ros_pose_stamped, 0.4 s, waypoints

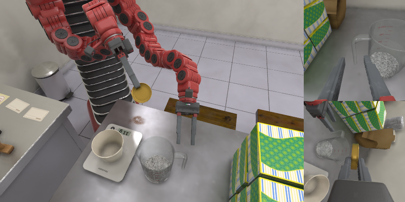R 704 30 321, 82 12 -56, 57 -22 79, 13. L 844 139 121, 75 -45 -48, -49 -87 5, 38. Camera 1099 -82 695, -62 25 -74, 41 91 -4
right_pose: {position: {x: 0.7042, y: 0.0300, z: 0.3207}, orientation: {x: 0.674, y: 0.571, z: 0.397, w: 0.250}}
right_gripper: {position: 0.0129}
left_pose: {position: {x: 0.8436, y: 0.1392, z: 0.1212}, orientation: {x: 0.835, y: -0.208, z: 0.487, w: 0.150}}
left_gripper: {position: 0.0375}

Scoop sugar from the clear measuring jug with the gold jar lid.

right_pose: {position: {x: 0.6873, y: 0.0268, z: 0.3567}, orientation: {x: 0.614, y: 0.625, z: 0.343, w: 0.338}}
right_gripper: {position: 0.0000}
left_pose: {position: {x: 0.8439, y: 0.1398, z: 0.1195}, orientation: {x: 0.835, y: -0.208, z: 0.487, w: 0.150}}
